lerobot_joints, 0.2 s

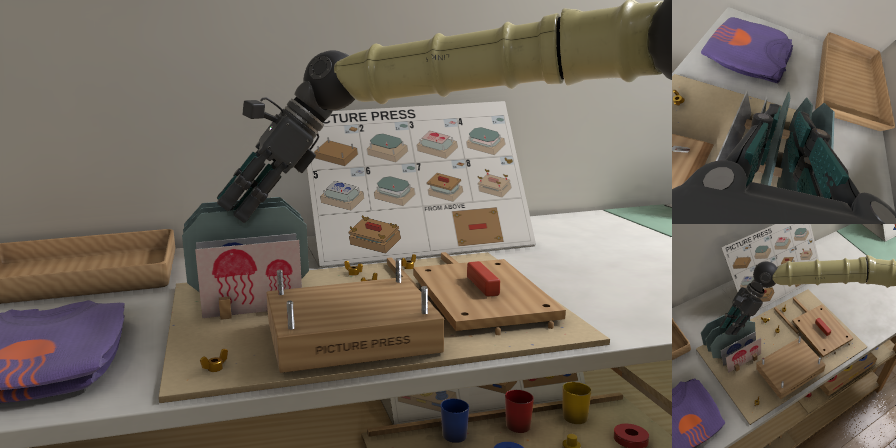R joints 95 9 80 59 129 52 -49, 943 220 163, 6 67 -74, 100 -8 1, 22. Torso joints 578. Base. Camera -13 318 376, 93 -25 -26, -26 -96 -4
{"j1.pos": 94.5, "j2.pos": 9.2, "j3.pos": 79.5, "j4.pos": 58.9, "j5.pos": 128.9, "j6.pos": 52.2, "j7.pos": -48.7, "grip.pos": 20, "t1.pos": 577.5, "forward.pos": 0.0, "left.pos": 0.0, "turn_left.pos": 0.0}

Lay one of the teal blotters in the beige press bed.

{"j1.pos": 94.5, "j2.pos": 9.2, "j3.pos": 79.5, "j4.pos": 58.9, "j5.pos": 128.9, "j6.pos": 52.2, "j7.pos": -48.7, "grip.pos": 0, "t1.pos": 577.5, "forward.pos": -0.1, "left.pos": 0.0, "turn_left.pos": 0.0}
